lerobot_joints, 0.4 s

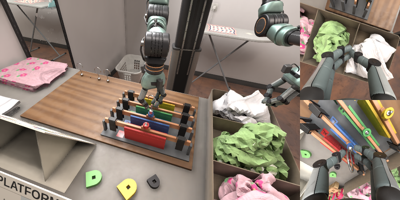R joints 32 1 63 1 -95 -124, 587 -250 991, 0 0 -100, -55 83 0, 19, tips 0 -19 145, 12 17 146, -12 17 146. L joints 33 5 68 30 -100 3, 588 181 1046, 1 -42 -91, -100 0 0, 0, tips 0 6 144, 12 -3 146, -12 -3 146. Torso joints 937. Base. Camera 1045 -266 1397, -76 2 -64, -3 100 6
{"right_j1.pos": 32.1, "right_j2.pos": 1.4, "right_j3.pos": 62.6, "right_j4.pos": 1.1, "right_j5.pos": -94.6, "right_j6.pos": -124.3, "right_grip.pos": 15, "right_thumb_x.pos": 0.0, "right_thumb_y.pos": -18.8, "right_thumb_z.pos": 145.2, "right_index_x.pos": 11.5, "right_index_y.pos": 17.2, "right_index_z.pos": 146.4, "right_middle_x.pos": -11.5, "right_middle_y.pos": 17.3, "right_middle_z.pos": 146.4, "left_j1.pos": 32.5, "left_j2.pos": 5.1, "left_j3.pos": 67.8, "left_j4.pos": 29.6, "left_j5.pos": -99.8, "left_j6.pos": 2.6, "left_grip.pos": 0, "left_thumb_x.pos": 0.0, "left_thumb_y.pos": 5.7, "left_thumb_z.pos": 144.0, "left_index_x.pos": 11.5, "left_index_y.pos": -3.1, "left_index_z.pos": 146.2, "left_middle_x.pos": -11.5, "left_middle_y.pos": -3.3, "left_middle_z.pos": 146.0, "t1.pos": 937.0, "forward.pos": 0.0, "left.pos": 0.0, "turn_left.pos": 0.0}

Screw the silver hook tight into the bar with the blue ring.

{"right_j1.pos": 31.8, "right_j2.pos": 1.3, "right_j3.pos": 67.8, "right_j4.pos": 1.0, "right_j5.pos": -99.5, "right_j6.pos": -103.0, "right_grip.pos": 15, "right_thumb_x.pos": 0.0, "right_thumb_y.pos": -18.9, "right_thumb_z.pos": 145.1, "right_index_x.pos": 11.5, "right_index_y.pos": 16.5, "right_index_z.pos": 146.4, "right_middle_x.pos": -11.5, "right_middle_y.pos": 16.8, "right_middle_z.pos": 146.4, "left_j1.pos": 32.6, "left_j2.pos": 5.1, "left_j3.pos": 67.8, "left_j4.pos": 29.5, "left_j5.pos": -99.8, "left_j6.pos": 2.5, "left_grip.pos": 0, "left_thumb_x.pos": 0.0, "left_thumb_y.pos": 5.4, "left_thumb_z.pos": 143.5, "left_index_x.pos": 11.5, "left_index_y.pos": -2.1, "left_index_z.pos": 145.8, "left_middle_x.pos": -11.5, "left_middle_y.pos": -2.1, "left_middle_z.pos": 145.5, "t1.pos": 936.9, "forward.pos": 0.0, "left.pos": 0.1, "turn_left.pos": 0.0}
